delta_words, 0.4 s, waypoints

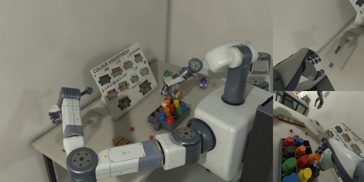R 150 947 1381, -23 97 -5, -95 -23 -21, 22, tips 15 26 124, 24 62 126, 6 63 125, -10 43 56, -22 42 51. L -327 861 1070, 0 100 0, 68 0 -73, 30, tips 15 -24 124, 21 -69 126, 4 -69 125, -12 -70 122, -28 -72 109. Base. Camera 1833, -1 55 84, 100 2 0

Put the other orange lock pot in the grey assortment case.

R left 13 down 19 near 1 tipaway 1 tipright 10 close 14t502514497i498491497m500496498r500499500l501499501 L right 0t500500500i500500500m500501500r500500500l500500500 B500501500
